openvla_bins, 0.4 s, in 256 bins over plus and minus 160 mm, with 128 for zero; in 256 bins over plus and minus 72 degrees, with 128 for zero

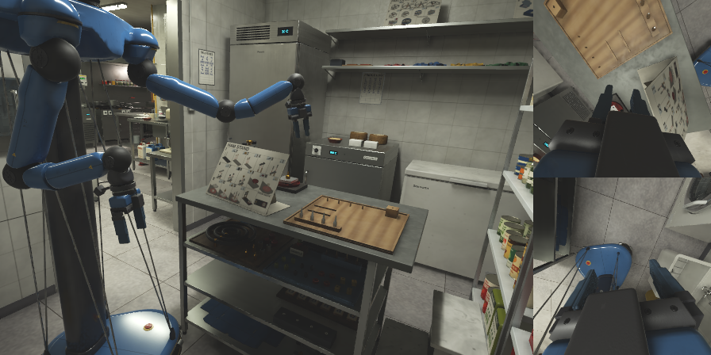R -403 164 920, 10 97 24, -7 25 -97, 94. L 160 -194 1360, 16 94 30, -95 23 -20, 34. Base. Camera 1383, 5 -96 -26

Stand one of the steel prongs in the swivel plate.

128 128 128 128 128 128 255 128 128 128 128 128 128 93 167 103 135
